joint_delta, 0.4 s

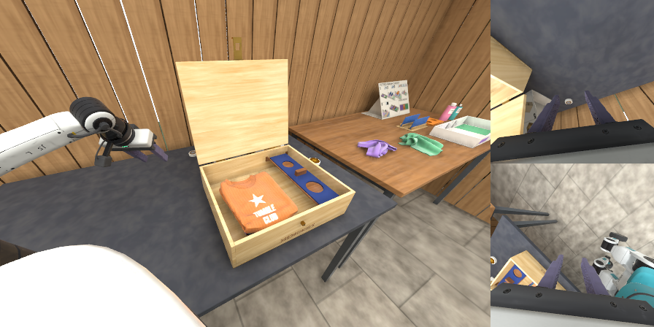R joints 114 65 -82 128 -69 92 -31, 356 -209 1041, 18 18 -97, -97 -12 -21, 46. L joints 101 113 -89 119 -113 75 44, 363 614 971, 47 35 -81, -60 80 -1, 63. Torso joints 313. Base. Head 35 35. Camera 142 51 1300, 67 47 -57, 57 -82 0

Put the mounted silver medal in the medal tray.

R501499501499501501500500 L460402432335456350492506 B500500500
